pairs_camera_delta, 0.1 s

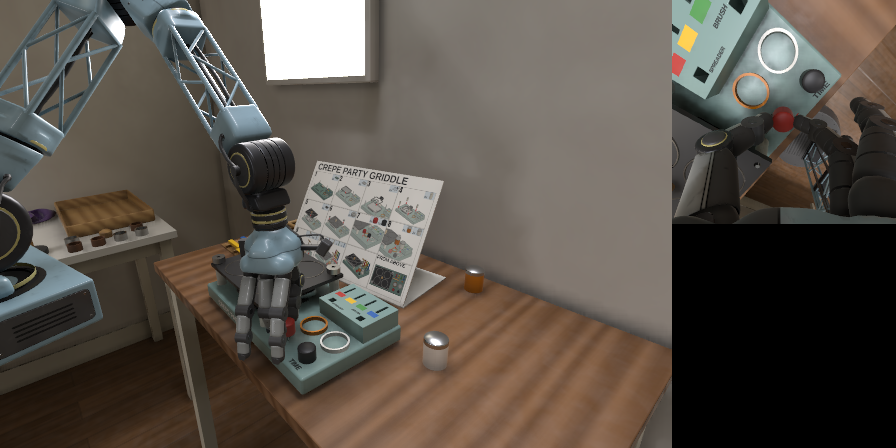R -92 171 705, 10 95 28, -30 30 -90, 25, tips 0 -26 175, 30 95 176, 0 22 177, -30 94 176. Base. Camera 484, -3 -94 -34

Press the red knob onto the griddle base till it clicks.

position x=+0 y=+7 z=+2 rotation rx=+0.1 ry=+0.0 rz=-0.1 grip=-15 thumb thumb_x=+0 thumb_y=+14 thumb_z=-5 index index_x=+0 index_y=+0 index_z=+0 middle middle_x=+0 middle_y=-21 middle_z=-8 ring ring_x=+0 ring_y=+0 ring_z=+0 | base forward=+0 left=+0 turn_left=+0.0
